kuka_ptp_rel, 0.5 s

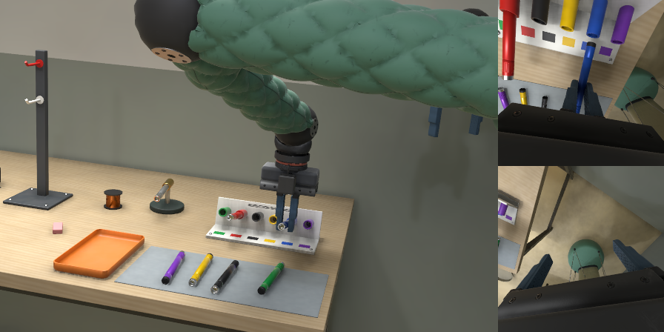R joints 86 39 -80 120 -89 98 -99, 638 -70 272, 0 0 -100, 0 -100 0, 110. L joints 102 52 -122 111 88 -66 16, 710 289 71, -1 1 -100, -67 -75 0, 13. Torso joints 689. Camera -300 962 509, 84 -48 -26, -48 -88 7

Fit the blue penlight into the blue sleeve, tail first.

L: PTP_REL {A1 -0.65, A2 -1.22, A3 0.42, A4 -1.25, A5 0.24, A6 0.20, A7 0.00}
L: GRIP(0.0)
